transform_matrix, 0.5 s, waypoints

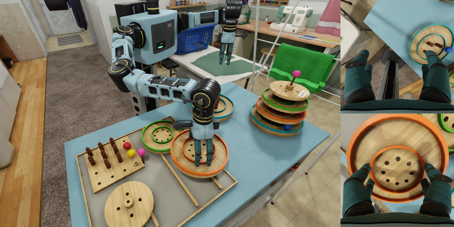R 578 -396 99, 1 0 -100, -66 75 -1, 106, tips 19 -60 131, 19 62 131, -19 62 131, -19 -61 131. L 425 135 223, 0 0 -100, 41 -91 0, 112, tips 19 66 131, 19 -66 131, -19 -66 131, -19 66 131. Base. Camera 728 -740 555, -48 61 -63, 80 60 -3
right matrix: -0.753 -0.658 0.007 0.578 -0.658 0.753 -0.004 -0.396 -0.002 -0.008 -1.000 0.099; gripper: 0.106; thumb: 0.019 -0.060 0.131; index: 0.019 0.062 0.131; middle: -0.019 0.062 0.131; ring: -0.019 -0.061 0.131
left matrix: 0.913 0.407 -0.001 0.425 0.407 -0.913 0.002 0.135 0.000 -0.002 -1.000 0.223; gripper: 0.112; thumb: 0.019 0.066 0.131; index: 0.019 -0.066 0.131; middle: -0.019 -0.066 0.131; ring: -0.019 0.066 0.131
base: 0.000 0.000 0.000

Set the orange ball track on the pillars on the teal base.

right matrix: -0.894 -0.448 0.000 0.514 -0.448 0.894 0.006 -0.194 -0.002 0.005 -1.000 0.127; gripper: 0.092; thumb: 0.019 -0.017 0.131; index: 0.019 -0.004 0.123; middle: -0.019 -0.003 0.123; ring: -0.019 0.004 0.123
left matrix: 0.913 0.407 0.000 0.425 0.407 -0.913 0.002 0.136 0.001 -0.002 -1.000 0.223
